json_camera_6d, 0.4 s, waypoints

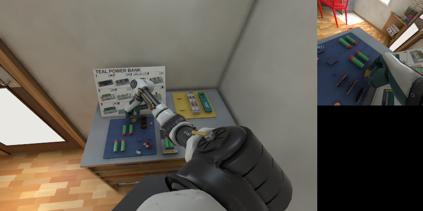R -153 82 815, 6 80 60, -96 21 -19, 10, tips 15 28 124, 15 63 125, 7 44 70, -9 41 62, -21 40 56. Base. Head -46 48. Camera 1523, 0 -66 -75
{"arm": {"position": [-0.153, 0.082, 0.815], "rotation": [0.280, 0.562, -0.779, -0.958, 0.210, -0.193], "gripper": 0.010, "thumb": [0.015, 0.028, 0.124], "index": [0.015, 0.063, 0.125], "middle": [0.007, 0.044, 0.070], "ring": [-0.009, 0.041, 0.062], "little": [-0.021, 0.040, 0.056]}, "base": [0.000, 0.000, 0.000], "head": [-0.796, 0.837]}

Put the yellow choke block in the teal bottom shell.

{"arm": {"position": [-0.070, 0.050, 0.773], "rotation": [0.278, 0.562, -0.779, -0.959, 0.211, -0.190], "gripper": 0.000, "thumb": [0.017, 0.051, 0.117], "index": [0.018, 0.043, 0.118], "middle": [0.007, 0.044, 0.066], "ring": [-0.010, 0.041, 0.058], "little": [-0.021, 0.040, 0.054]}, "base": [0.000, 0.000, 0.000], "head": [-0.795, 0.837]}
